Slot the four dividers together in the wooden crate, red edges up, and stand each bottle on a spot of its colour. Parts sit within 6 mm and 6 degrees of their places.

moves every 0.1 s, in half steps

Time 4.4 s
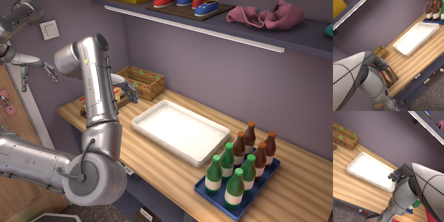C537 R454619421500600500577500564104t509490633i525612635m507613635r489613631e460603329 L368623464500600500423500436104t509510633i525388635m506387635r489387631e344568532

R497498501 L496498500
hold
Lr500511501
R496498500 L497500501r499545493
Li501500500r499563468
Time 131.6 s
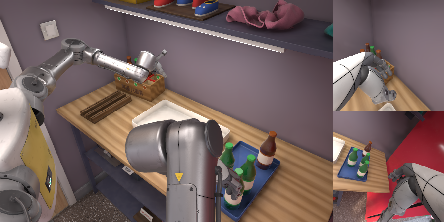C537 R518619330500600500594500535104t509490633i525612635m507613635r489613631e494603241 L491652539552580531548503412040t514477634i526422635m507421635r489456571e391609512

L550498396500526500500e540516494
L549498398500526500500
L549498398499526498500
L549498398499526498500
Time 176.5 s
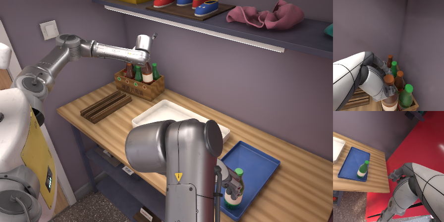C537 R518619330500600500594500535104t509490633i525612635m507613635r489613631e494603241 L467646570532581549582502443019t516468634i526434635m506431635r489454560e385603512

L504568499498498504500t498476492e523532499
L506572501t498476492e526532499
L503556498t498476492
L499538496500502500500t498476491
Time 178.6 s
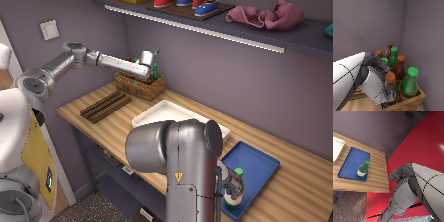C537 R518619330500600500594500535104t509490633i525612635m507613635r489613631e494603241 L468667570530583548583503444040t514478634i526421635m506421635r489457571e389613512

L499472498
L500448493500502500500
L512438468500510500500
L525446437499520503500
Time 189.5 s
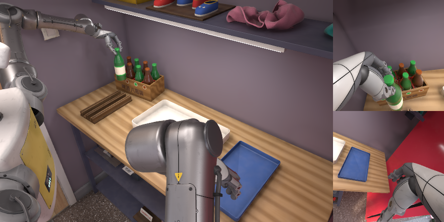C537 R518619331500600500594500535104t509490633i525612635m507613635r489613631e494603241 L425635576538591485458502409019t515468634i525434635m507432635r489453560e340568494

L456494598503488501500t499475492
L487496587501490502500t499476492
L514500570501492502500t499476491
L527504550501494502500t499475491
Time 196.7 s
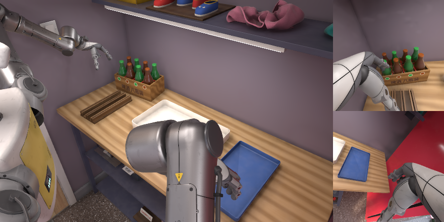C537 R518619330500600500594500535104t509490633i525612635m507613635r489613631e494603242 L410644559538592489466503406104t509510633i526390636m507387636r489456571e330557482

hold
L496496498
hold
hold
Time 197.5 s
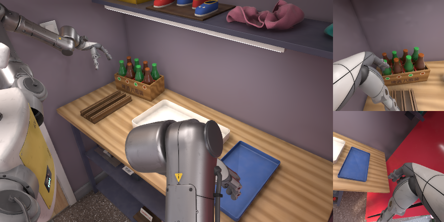C537 R518619330500600500594500535104t509490633i525612635m507613635r489613631e494603242 L409644559538592489467503406104t509510633i526390636m507387636r489456571e330557482

hold
hold
hold
hold
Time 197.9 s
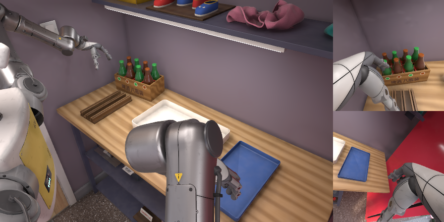C537 R518619330500600500594500535104t509490633i525612635m507613635r489613631e494603242 L409644559538592489467503406104t509510633i526390636m507387636r489456571e330557482

done
